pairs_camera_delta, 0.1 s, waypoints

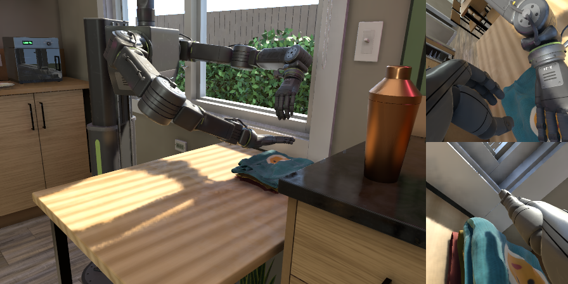R 205 52 1158, 46 80 39, 80 -56 22, 26, tips 46 87 63, 23 121 81, 4 131 84, -15 123 80, -34 103 72. L 226 -85 1073, 7 98 19, 59 -19 78, 25, tips 13 -21 104, 18 -58 105, 3 -58 105, -11 -59 102, -23 -60 92. Base. Camera 421, 2 -96 -28

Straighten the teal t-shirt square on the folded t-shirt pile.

R: position x=+21 y=+1 z=-11 rotation rx=+1.2 ry=+17.0 rz=+5.3 grip=-1 index index_x=+0 index_y=+0 index_z=+0 middle middle_x=+0 middle_y=+0 middle_z=+1 ring ring_x=+0 ring_y=+0 ring_z=+0 little little_x=+0 little_y=+0 little_z=+0 | L: position x=+0 y=+0 z=+0 grip=-1 thumb thumb_x=+0 thumb_y=+0 thumb_z=+0 index index_x=+0 index_y=+0 index_z=+1 middle middle_x=+0 middle_y=+0 middle_z=+0 ring ring_x=+0 ring_y=+0 ring_z=+0 little little_x=+0 little_y=+0 little_z=+0 | base forward=+0 left=+0 turn_left=+0.0
